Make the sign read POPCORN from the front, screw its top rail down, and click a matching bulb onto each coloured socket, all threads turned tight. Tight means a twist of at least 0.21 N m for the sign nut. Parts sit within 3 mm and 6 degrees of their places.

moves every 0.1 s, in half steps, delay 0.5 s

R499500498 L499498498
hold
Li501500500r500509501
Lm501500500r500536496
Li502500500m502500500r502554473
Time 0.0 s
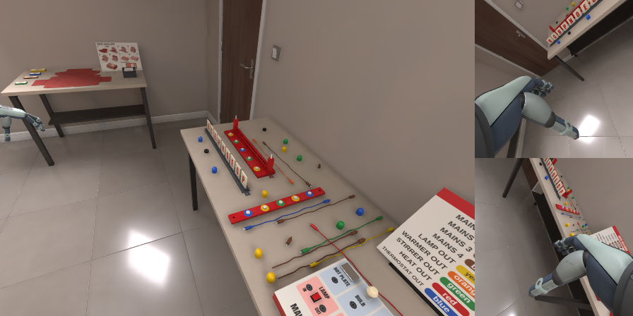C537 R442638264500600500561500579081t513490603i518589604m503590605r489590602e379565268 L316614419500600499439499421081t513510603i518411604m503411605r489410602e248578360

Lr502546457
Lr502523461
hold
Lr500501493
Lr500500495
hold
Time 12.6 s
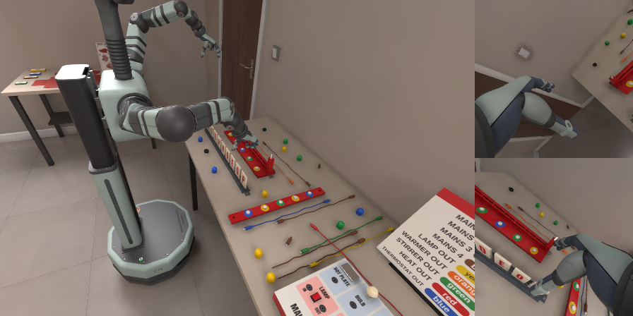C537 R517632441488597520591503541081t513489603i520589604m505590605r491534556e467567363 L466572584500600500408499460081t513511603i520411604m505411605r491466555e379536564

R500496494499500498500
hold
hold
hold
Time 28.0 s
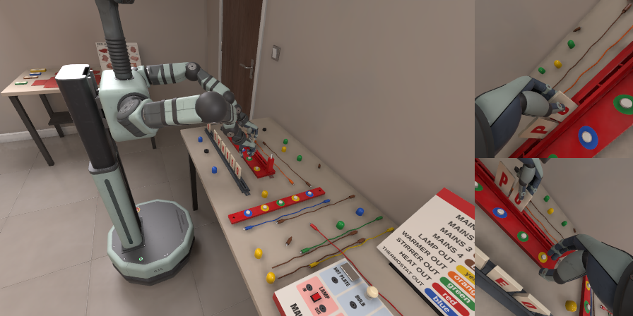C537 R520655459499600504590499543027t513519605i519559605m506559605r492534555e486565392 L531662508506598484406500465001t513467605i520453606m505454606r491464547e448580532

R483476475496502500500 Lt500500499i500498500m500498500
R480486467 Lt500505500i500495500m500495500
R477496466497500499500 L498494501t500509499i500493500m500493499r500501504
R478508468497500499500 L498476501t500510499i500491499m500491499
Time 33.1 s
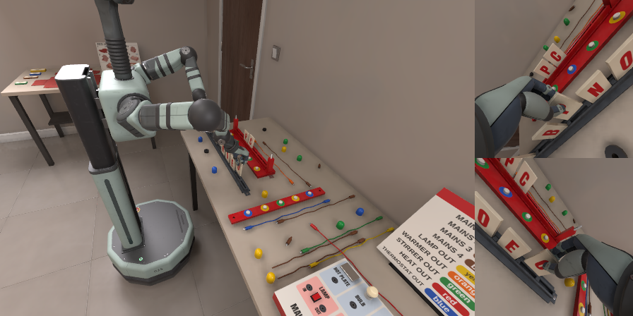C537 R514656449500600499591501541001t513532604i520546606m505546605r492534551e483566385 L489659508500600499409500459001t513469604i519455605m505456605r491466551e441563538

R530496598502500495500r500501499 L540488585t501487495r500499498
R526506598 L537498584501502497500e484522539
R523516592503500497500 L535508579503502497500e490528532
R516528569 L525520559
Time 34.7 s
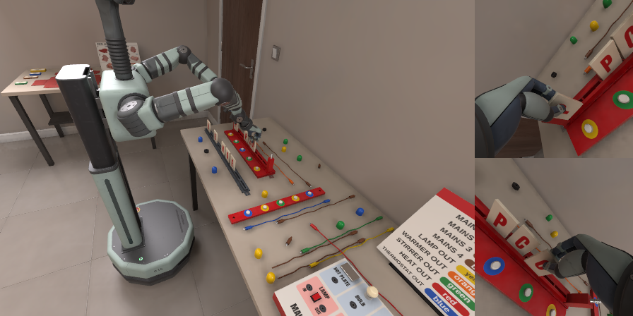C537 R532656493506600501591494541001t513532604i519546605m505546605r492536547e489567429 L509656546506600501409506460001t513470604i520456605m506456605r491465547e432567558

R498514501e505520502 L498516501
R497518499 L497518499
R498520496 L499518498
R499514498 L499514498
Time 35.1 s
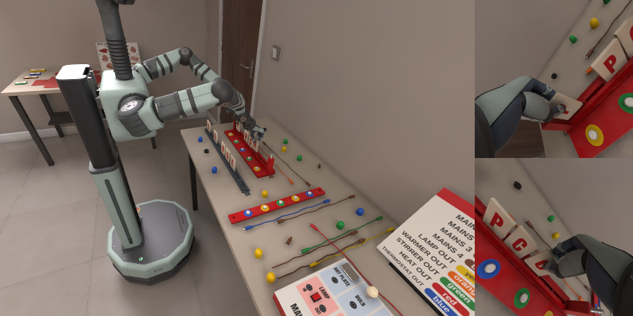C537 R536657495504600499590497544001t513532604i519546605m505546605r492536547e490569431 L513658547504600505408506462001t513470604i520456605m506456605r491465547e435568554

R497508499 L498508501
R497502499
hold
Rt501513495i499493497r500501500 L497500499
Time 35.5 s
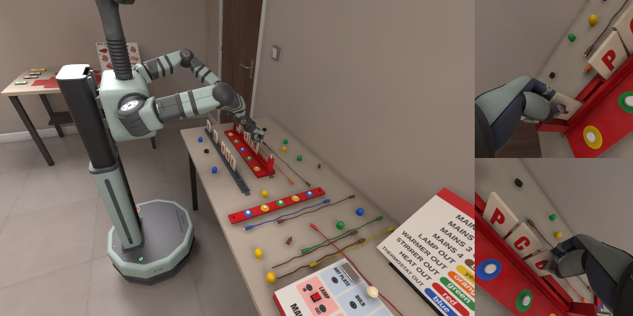C537 R536661495504600499590497544001t513532604i519546605m505546605r492536547e491572432 L513662547504600505408506462001t513470604i520456605m506456605r491465547e436571554

Lt502487496i498507497m498508496r500499500
hold
hold
hold
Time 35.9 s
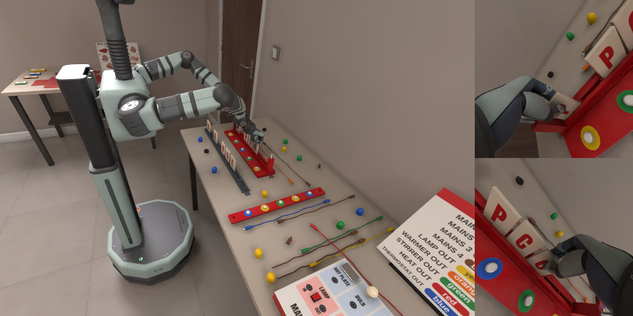C537 R536662495504600499590497544001t513532604i519546605m505546605r492536547e491573432 L513663548504600505408506462001t513470604i520456605m506456605r491465547e436572554

R499500498 Lt502486495m500506496
hold
hold
Rt500510496i499495498m500495497 L498498501t501490497i499505498m500505498
R497498499t500503499i500498499m500498499 L498496501t500497499i500502499m500502499
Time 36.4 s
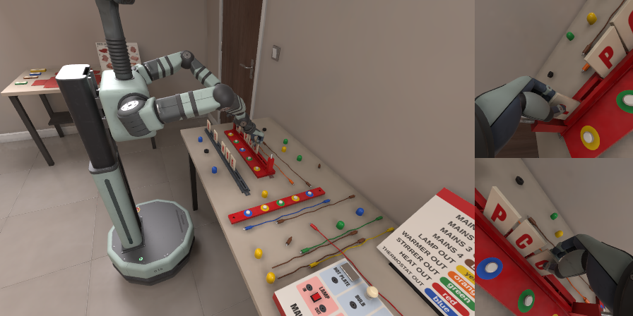C537 R536662495504600499590497544001t513532604i520546605m505546605r492537547e491573432 L513663547504600505408506462001t513470604i519456605m504457605r491464547e436572554

Rt500499500i500501500m500501500 Lt500501500i499500500m499500500
Li500499500
Ri500501500m500501500 Lt500501500m500499500
Rt500499500i500501500m500501500 Lt500501500i500499500m500499500
Rt500497500i500503500m500503500 Lt500503500i500497500m500497500
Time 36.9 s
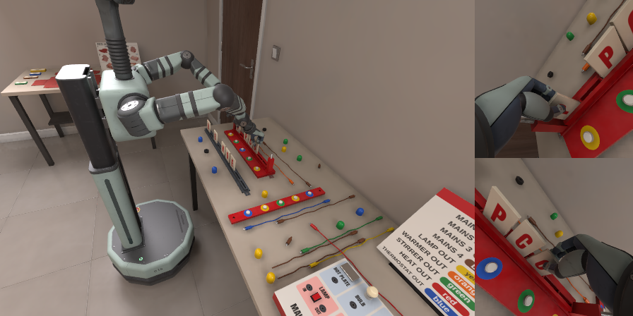C537 R536662495504600499590497544002t513532604i520546605m506546605r492537547e491573432 L513663548504600505408506462002t513470604i520456605m505456605r491464547e436572554

R499494498t500493500i500506500m500508500r500499502 L499494498t500507500i500492500m500491500r500501502
R497476499t500490500i500510500m500511500r500498505 L497476499t500509500i500488500m501488500r500502505
R496456500t500492500r500498505 L495452498t500507500m501489500r500502505
R490446498r500498505 L488434498t500503500r500502505
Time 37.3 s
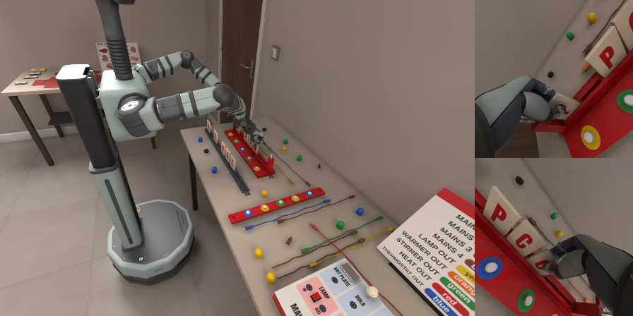C537 R536662495504600499590497544005t513530604i520548605m506547605r492537547e491573432 L513663548504600505408506462005t513472605i520454605m504455605r491464547e436572554

R481446497r500499504 L477430501496500500500r500501504
R459454495 L450442506491498499500t500499500r500500503e453464537
R432466494r500500502 L423456508488498498500r500500502e435470553
R411478494499502503500 L405474512488500498500e423478560
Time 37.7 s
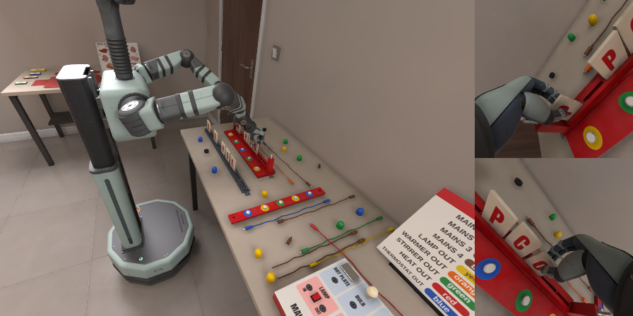C537 R536657495504600499590497544023t513522604i520556605m506557605r492535551e490570431 L513658548504600505408506462024t513480605i519444605m505444605r491466551e435568554

R401488492 L396492511487500499500
R399498492499502503500 L394508512487500499500
R403508491499502503500e491492521 L396518511487500499500
R406518492499502503500 L400528509487500499500
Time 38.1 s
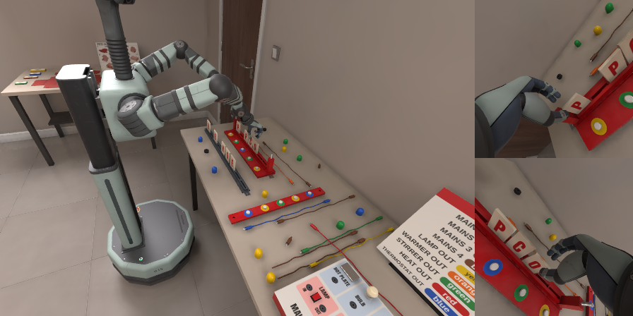C537 R528648494504600499590497544026t513520604i520558605m506559605r492534555e488561428 L504645548505600500408505461026t513480605i519442605m505441605r491466555e424559562

R414528491499502503500 L410538507487500499500
R441536494499502503500 L437544505491498499500
R468538496 L464542502496498500500
R489526494 L487526499498500501500
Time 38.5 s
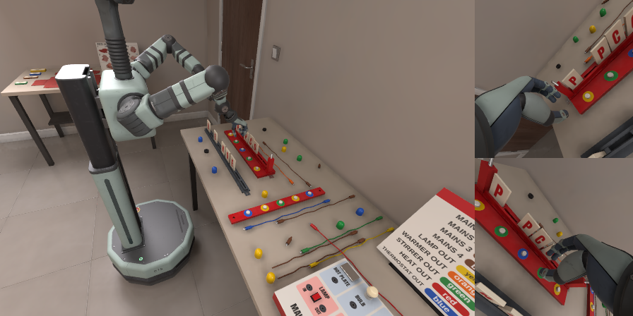C537 R507647492502600499591499542026t512520604i520558605m506559605r492534555e485557430 L481646551506599490408502460026t513480605i519442605m505441605r491466555e405559575

hold
hold
hold
hold
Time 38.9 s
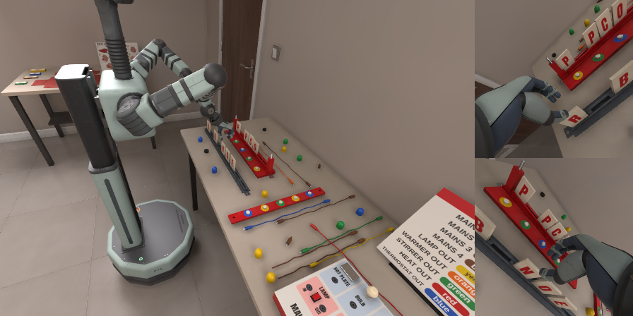C537 R493654491501600498591500541026t512520604i520558605m506559605r492534555e484559438 L467654552508598483409500459026t513480605i519442605m505441605r491467555e392567582

L499500498
R500502500t500503500i500497500m500496500 L501502497t500496500i500504500m500504500
R498508501t500505500i500495500m500495500 L503508497t500495500i500505500m500505500
R496516502m500495500 L503516497t500495500i500505500m500505500
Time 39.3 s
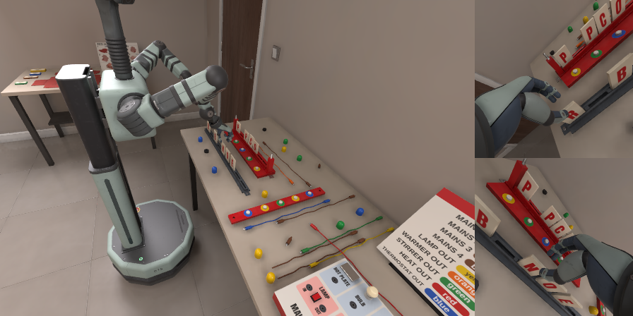C537 R493655491501600498591500541026t512520604i520558605m506559605r492534555e484559438 L467656552507598483409500459026t513480605i519442605m505441605r491467555e392568583

R496524500502502499500t500504500i500495500m500495500 L503524497t500495500i500506500m500505500
R497530499t500504500i500495500m500495500 L501530497t500496500i500505500m500505500
R499532498t500504500i500495500m500495500 L499532498t500496500i500506500m500505500
R499526498t500504500i500495500m500495500 L499526498499500498500t500495500i500506500m500505500
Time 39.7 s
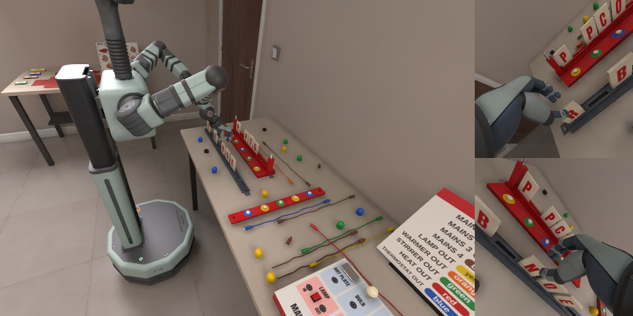C537 R493656491501600498591500541022t513522604i520556605m506556605r492534555e484560439 L467657552507598483409500459021t513477605i519445606m505444605r491467555e393568582

R499518498t500504500i500495500m500495500 L499520498t500495500i500506500m500505500
R498510496t500504500i500495500m500494500 L498512496t500495500i500506500m500505500
R498504496t500504500i500494500m500494500 Lt499500500i500502500m500505500
Rt500502499i500498499m499499499 Lt500495498i499504498m500501499
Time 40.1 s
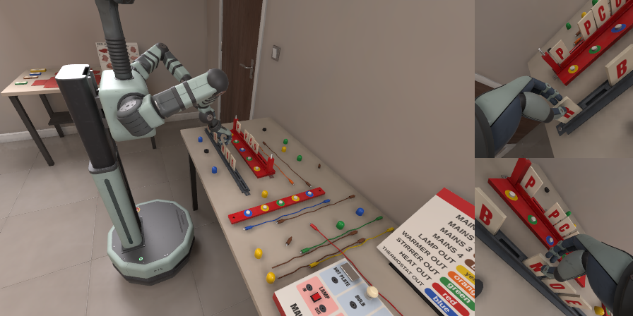C537 R493662492501600499591500541011t513527604i520550605m506550605r492534555e485564442 L467663552507598483409499459010t513472605i520451606m505450605r491467555e396571583

Rt501508497i499497498m499498498r500500499 Lt501489496i499506497m500503497r500499499
Rt501514495i498495497m499496497r500500497 Lt502483494i498508496m500505496r500500498
Rt502515495m500494497 Lr500500498
R499488498i498493497m500493497e504498490 L497490499r500500498e494502502
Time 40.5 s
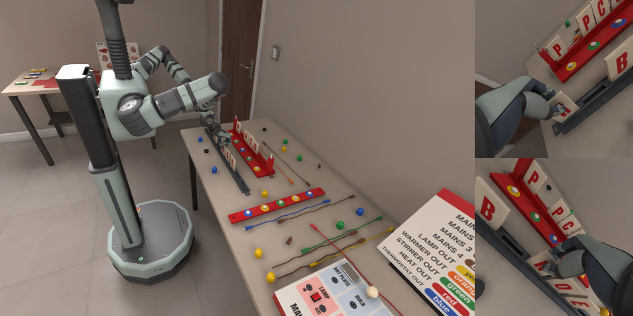C537 R493665492501600499591500541003t513529605i520545606m506545606r492534555e485566443 L468666552508598483409500459003t513470605i520455606m505454606r491466555e396573583

R499468498r500500498 L497474499t502485494r500500498
R506452500r500500498 L502458495r500500498
R519446503r500500498 L505448491
R530444500502500499500 L518454482r500500498
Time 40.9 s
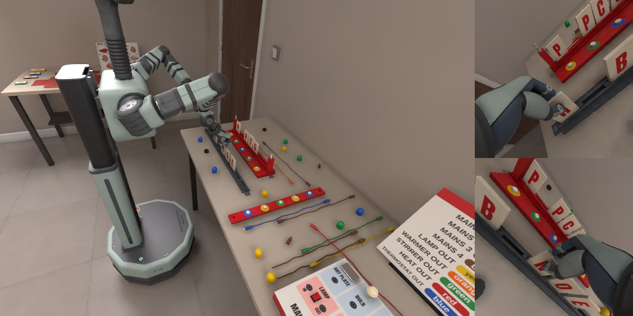C537 R493665492501600499591500541002t513531604i520545606m505545605r492534553e485566443 L468666552508598483409500459002t513469605i520456605m506455604r491466553e396573583

R536438493501500497500t501513495r500500498 L535474466
R535442475503500497500 L552490454502500499500
R524458449503500497500 L559496449r500499498
R514470425500500496500r500501498 L562494446501500497500
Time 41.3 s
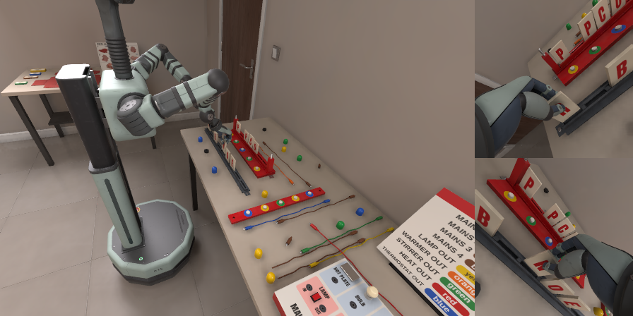C537 R495656492501600499591500541001t513531604i519545606m506545605r492534551e485561439 L468658552508598483409500459001t513469604i520455605m506455605r491466551e394570583

R508472410500498496500e500490402 L561490444e572498455
R508472414501500497500e498498397 L553486452501500497500
R511470433501500497500e492498414 L544486460501500497500t502486495r500499499
R511476459r500501499 L530490474
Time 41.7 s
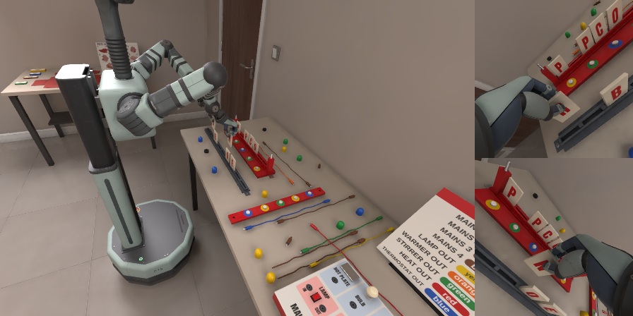C537 R502645487503600500591497540001t513531604i519545606m506545605r492534549e484554427 L478655543508598483409500459001t513469604i520455605m506455605r491466549e408564576

R505488485
L500498500
R497498503
hold
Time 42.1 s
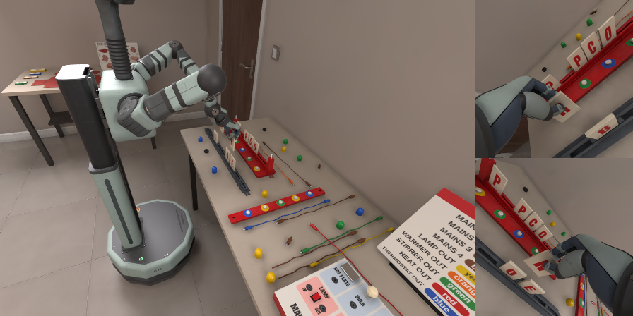C537 R504639470505600501591495541001t513531604i519545606m506545605r492535548e483552407 L490653533509598484409502459001t513469604i520455605m506455605r491465548e421563567

hold
B500499500
B501492500
B504478500
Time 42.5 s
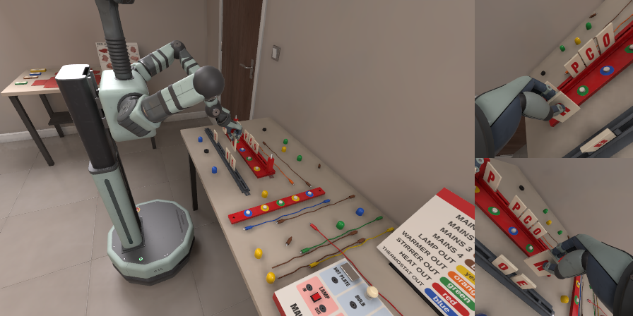C537 R505638468505600501591495541001t513532604i519545606m506545605r492536547e482552404 L492653532510598484409502459001t513469604i520455605m506455605r491464547e423563565

B507463499
B509451499
B510446499
B510446499
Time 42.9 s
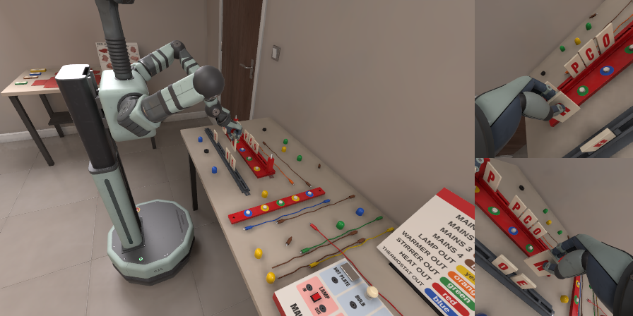C537 R505638468506600501591495541001t513532604i519545606m506545605r492536547e483551403 L492653531510598483409502460001t513469604i520455605m506455605r491464547e423563564

B508453499
Rt500512496r500501500 B506463499
B504477499
hold
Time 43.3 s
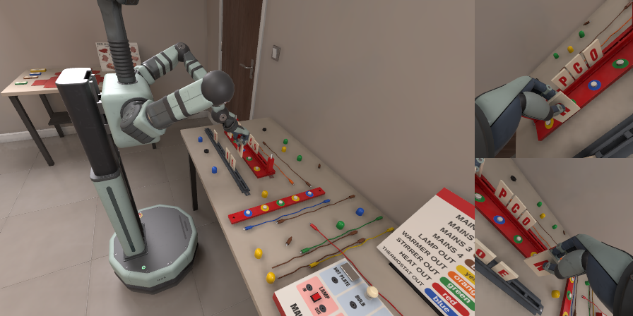C537 R517638450505600501591495541001t513532604i519545606m506545605r492536547e494552386 L504653514509598484408502460001t513469604i520455605m506455605r491464547e435563548

hold
hold
hold
R501500493
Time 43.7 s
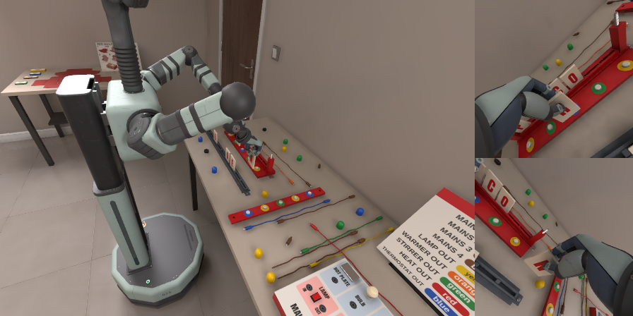C537 R526638436505600501591495541001t513531604i519545606m506545605r492536547e503551373 L514653499509598484408502460001t513469604i520455605m506455605r491464547e444563534

hold
hold
hold
hold
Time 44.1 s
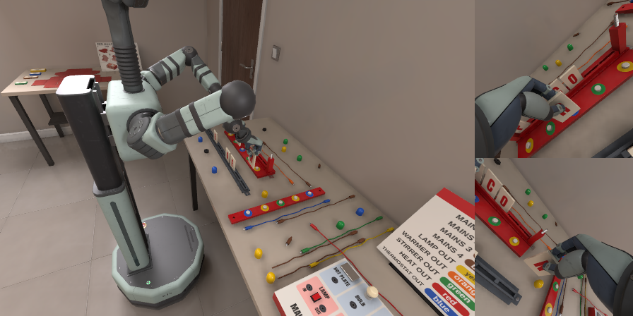C537 R526638437506600501591495541001t513531604i519545606m506545605r492537547e503551373 L513653501510598483408502460001t513469604i520455605m506455605r491464547e444563534

hold
L504484494
L515470485
L533468471501500497500
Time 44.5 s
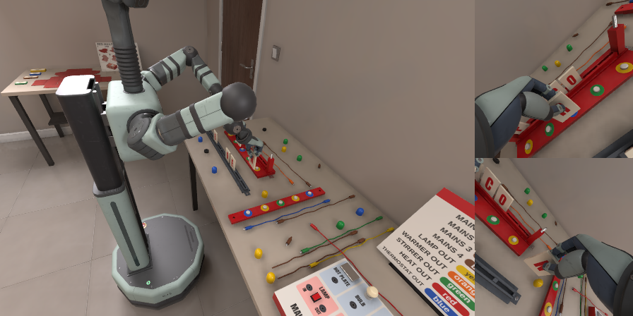C537 R526638436505600501591495540001t513531604i519545606m506545605r492537547e503552372 L514653500509598484408502460001t513469604i520455605m506455605r491464547e444563534

L549476458
L565490447
L569504443501498497500
L566518446
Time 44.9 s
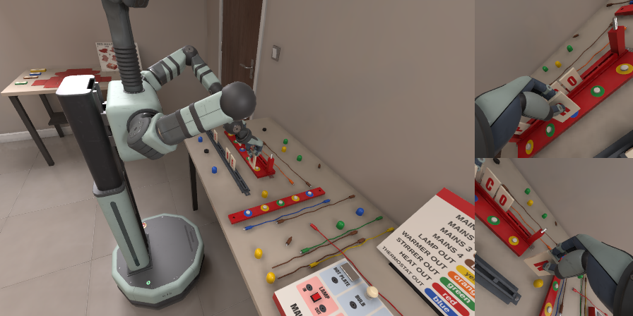C537 R526638436505600501591495541001t513531604i519545606m506545605r492537547e503551372 L515650498510598483408502460001t513469604i520455605m506455605r491464547e445561533

L560528451501500497500t503485495
L542534465
L522536480501500497500
L506522493
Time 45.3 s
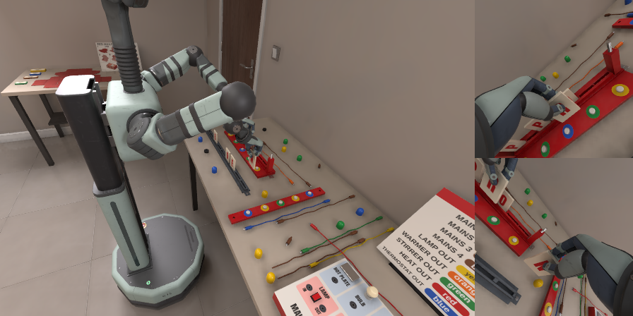C537 R526638436505600501591495541001t513531604i519545606m506545605r492537547e503551372 L529648488511598484409504460001t513469604i520455605m506455605r491464547e455562521

hold
hold
L498498501
hold
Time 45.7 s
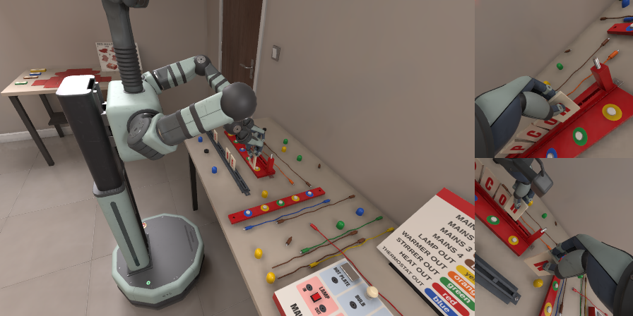C537 R526638436505600501591495541001t513531604i519545606m506545605r492537547e503551372 L539655480512598485409505460001t513468604i520455606m506455605r491464547e463569511

hold
L506502504501500497500
L514504507504500494500
L514506507
L509506505
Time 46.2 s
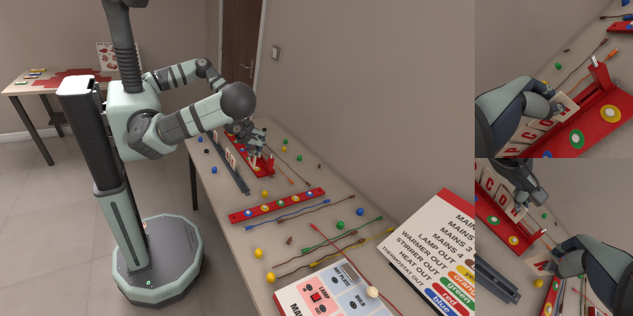C537 R526638436505600501591495541001t513531604i519545606m506545605r492537547e503551372 L539656480512598485409505460001t513468604i520455606m506455605r491464547e464569510

L503512503
L498516501e505522502
L498518501
L496518502
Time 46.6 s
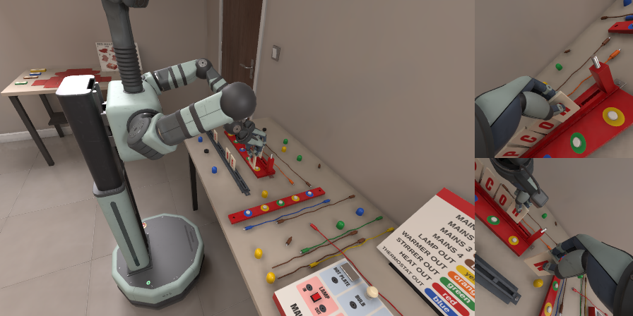C537 R526638436505600501591495541001t513531604i519545606m506545605r492537547e503551372 L541657481515598487409508460001t513468604i520455606m506455605r491464547e465571509

L496514502
L498508501
hold
Ri499493497m499492496
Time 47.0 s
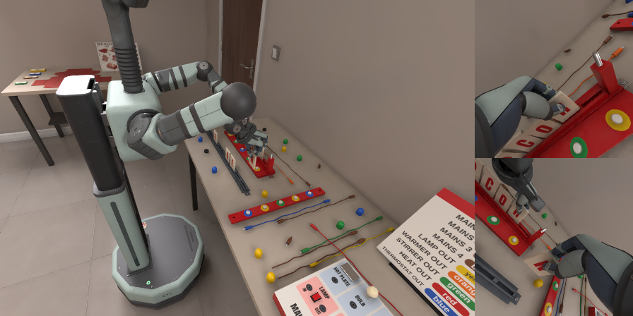C537 R526638436505600501591495541001t513531604i519545606m506545605r492537547e503552372 L542660481515598487409508460001t513468604i520455606m506455605r491464547e465574510

hold
hold
R502498495 Lt501492498i499504499m499503499
R509498490 Lt501500500i500501500m500501500
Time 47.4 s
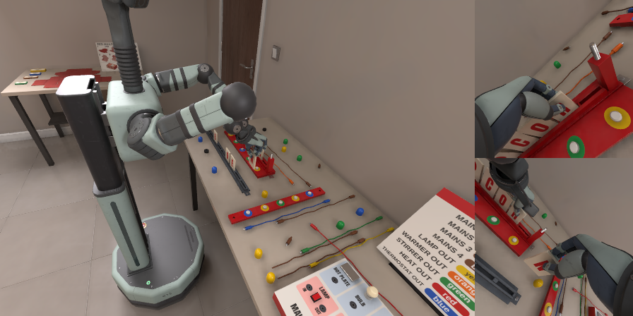C537 R526638436505600501591495541001t513531604i519545606m506545605r492537547e503551372 L542663481515598487409509460001t513468604i520455606m506455605r491464547e466576509

R513498484 L497498499t500501500i500499500m500499500
R516498480
R518498480 Lt500500499i500499500m500499500
R518498480 Lt500501500i500498500m500498500
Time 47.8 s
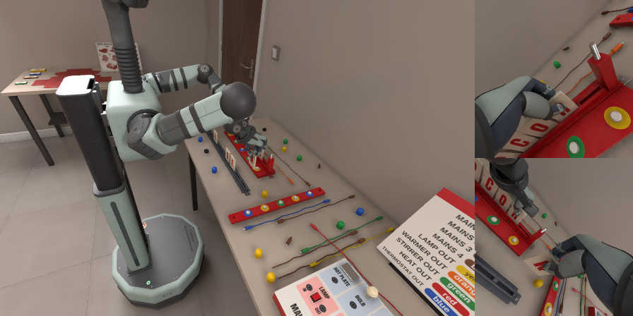C537 R526638436505600501591495541001t513531604i520545605m506545605r492537547e503552372 L542663481515598487409508460001t513468604i520455606m506455605r491464547e466576509

R516498482 Lt500505500i500494500m500495500
R512498486t502513495i499494498 L496494502t500509500i500491500m500492500r500501504
L496476502t500509500i500490500m500490500
R499498498 L496458502r500501504
